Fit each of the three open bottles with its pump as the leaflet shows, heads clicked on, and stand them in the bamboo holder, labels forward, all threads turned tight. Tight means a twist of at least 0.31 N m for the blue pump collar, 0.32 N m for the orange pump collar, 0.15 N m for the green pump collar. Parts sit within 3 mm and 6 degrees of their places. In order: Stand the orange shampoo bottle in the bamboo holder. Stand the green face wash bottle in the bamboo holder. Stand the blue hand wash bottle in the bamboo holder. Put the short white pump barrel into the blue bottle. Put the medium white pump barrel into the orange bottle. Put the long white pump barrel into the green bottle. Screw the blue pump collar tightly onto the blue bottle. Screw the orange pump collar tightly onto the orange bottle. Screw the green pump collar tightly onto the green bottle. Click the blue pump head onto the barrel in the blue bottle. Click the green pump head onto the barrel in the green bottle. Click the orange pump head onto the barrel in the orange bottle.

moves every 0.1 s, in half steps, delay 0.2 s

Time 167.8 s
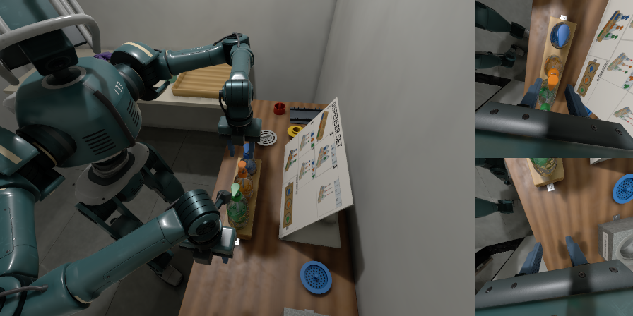C549 R480644297500600499598500479046e413598265 L499633369500600501598500481046e498589442

L501470530498500499500
L502486515
L501496504
hold
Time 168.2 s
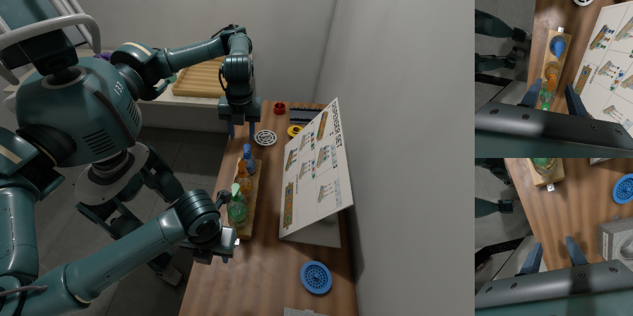C549 R480644297500600499598500480046e413598265 L499625377501600500598499481046e496585450

hold
L500500500
hold
hold
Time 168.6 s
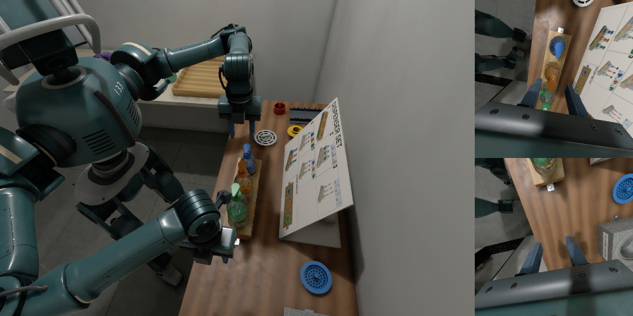C549 R480644297500600499598500479046e413598265 L499624377501600500598499481046e496585450

hold
hold
hold
hold
